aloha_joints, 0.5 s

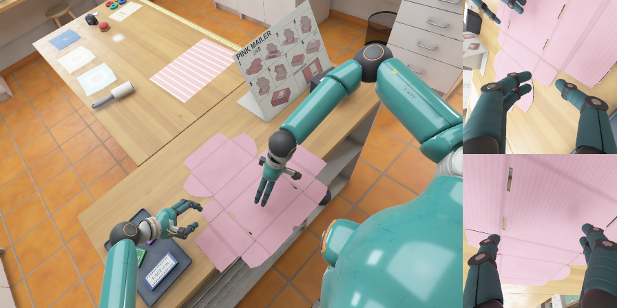R joints 107 49 -91 114 82 -65 -23, 442 -37 894, 17 13 -98, -41 91 5, 126, tips 0 -75 146, 12 74 146, -12 74 146. L joints 76 74 -65 88 131 -62 -50, 520 209 925, 0 -69 -72, -40 66 -63, 38, tips 0 34 146, 12 -21 147, -12 -21 147. Torso joints 452. Base. Camera 126 224 1697, 51 -26 -82, -66 -73 -18
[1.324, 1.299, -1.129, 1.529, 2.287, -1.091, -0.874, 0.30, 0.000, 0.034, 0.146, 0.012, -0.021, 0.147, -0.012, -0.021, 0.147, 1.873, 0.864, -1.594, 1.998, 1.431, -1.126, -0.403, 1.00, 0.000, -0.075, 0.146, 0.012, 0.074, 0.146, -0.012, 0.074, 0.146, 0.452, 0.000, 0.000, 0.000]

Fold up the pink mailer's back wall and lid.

[1.212, 1.197, -1.055, 1.220, 2.566, -1.299, -0.948, 0.12, 0.000, 0.017, 0.144, 0.012, -0.010, 0.145, -0.012, -0.010, 0.145, 1.899, 0.732, -1.583, 1.914, 1.536, -1.200, -0.529, 1.00, 0.000, -0.074, 0.146, 0.012, 0.074, 0.146, -0.012, 0.074, 0.146, 0.452, 0.000, 0.000, 0.000]
